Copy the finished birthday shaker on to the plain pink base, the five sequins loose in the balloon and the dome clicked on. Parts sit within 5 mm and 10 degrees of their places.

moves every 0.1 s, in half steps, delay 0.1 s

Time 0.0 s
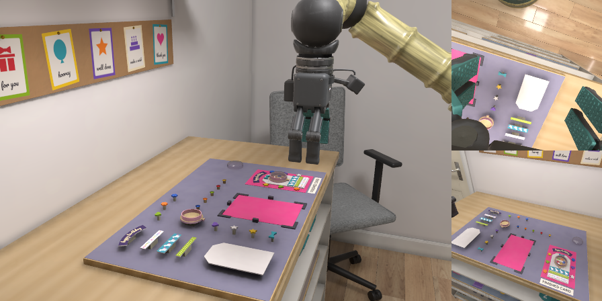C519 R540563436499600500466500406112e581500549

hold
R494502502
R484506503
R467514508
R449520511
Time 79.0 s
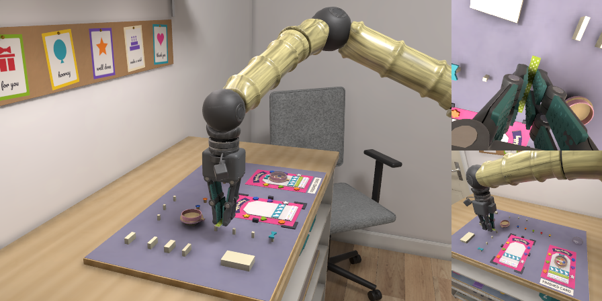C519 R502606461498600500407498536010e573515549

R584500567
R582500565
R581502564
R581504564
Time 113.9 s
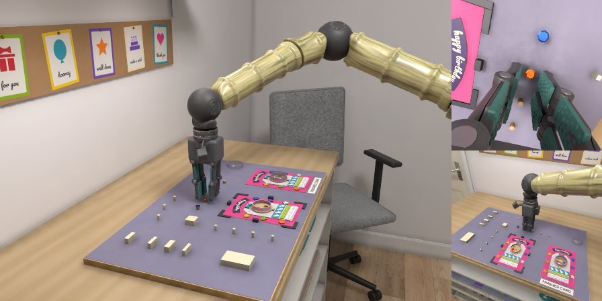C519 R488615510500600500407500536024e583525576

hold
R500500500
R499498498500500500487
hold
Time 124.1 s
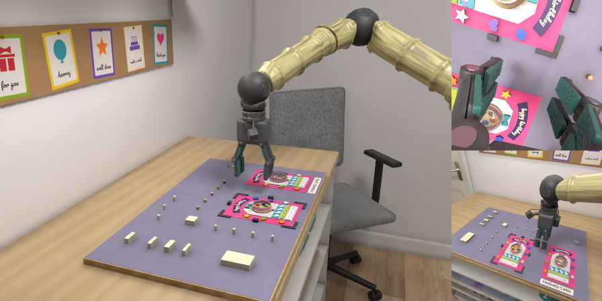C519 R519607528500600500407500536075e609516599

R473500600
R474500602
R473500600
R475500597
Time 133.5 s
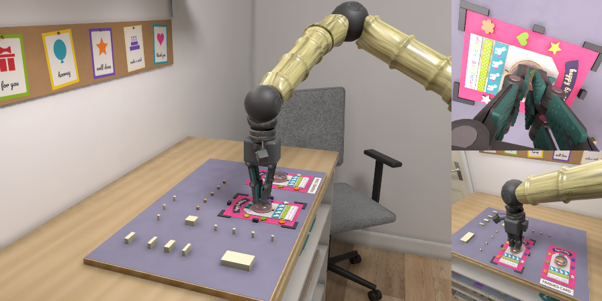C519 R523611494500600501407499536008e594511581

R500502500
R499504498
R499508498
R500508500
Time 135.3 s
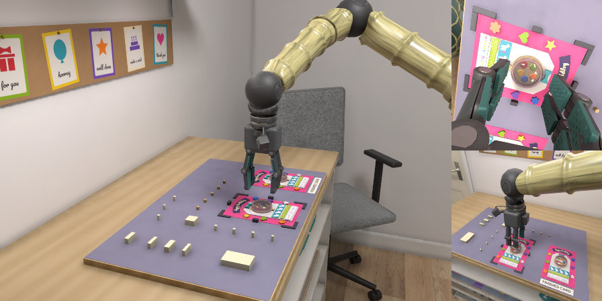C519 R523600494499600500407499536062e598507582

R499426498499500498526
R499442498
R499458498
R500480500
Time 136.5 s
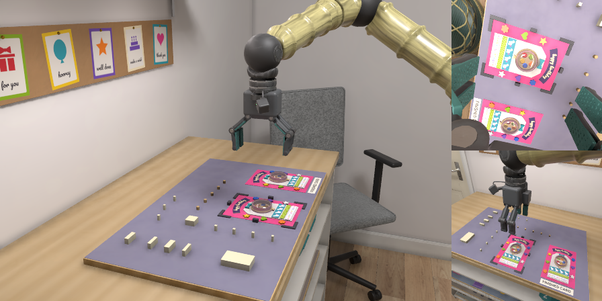C519 R523582494500600500407500536112e602500581

hold
hold
hold
hold
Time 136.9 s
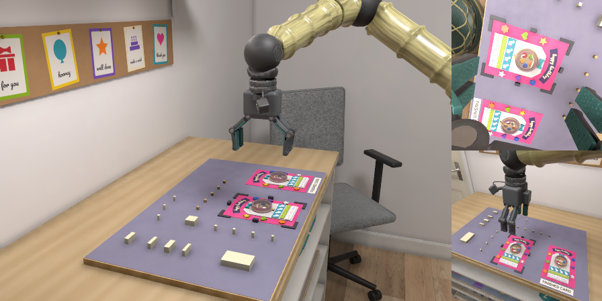C519 R523582494500600500407500536112e602500581

done
